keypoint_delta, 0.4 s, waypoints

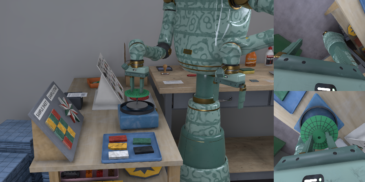R -4 444 1476, -1 100 0, -88 -1 48, 40. L 359 402 1160, 0 100 0, -58 0 81, 110. Base. Camera 622, 0 29 96, 100 1 0

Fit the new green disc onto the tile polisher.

R501504497490501504508501495 L500500500 B500500501
